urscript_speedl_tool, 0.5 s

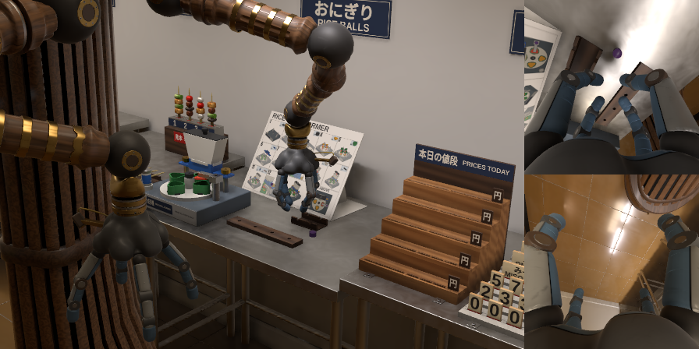R -229 643 1149, 0 100 0, 92 0 38, 195, tips 0 -110 179, 109 0 179, 0 109 179, -109 0 179. L 108 787 2016, 0 100 -2, 56 -2 -83, 48, tips 0 34 179, 34 0 179, 0 -34 179, -34 0 179. Base. Camera 883, 0 33 95, 100 -1 0

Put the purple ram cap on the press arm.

speedl(in_tool([0.000, 0.000, 0.000, 0.00, 0.00, 0.00]), a=5) # right
rq_move(0) # right
set_thumb([0.000, 0.000, 0.000]) # right
set_index([0.000, 0.000, 0.000]) # right
set_middle([0.000, 0.000, 0.000]) # right
set_ring([0.000, 0.000, 0.000]) # right
speedl(in_tool([0.052, 0.087, 0.097, 0.03, -0.01, 0.09]), a=5) # left
rq_move(192) # left
set_thumb([0.000, 0.000, 0.000]) # left
set_index([0.000, 0.000, 0.000]) # left
set_middle([0.000, 0.000, 0.000]) # left
set_ring([0.000, 0.000, 0.000]) # left
set_base([0.000, 0.000, 0.000])
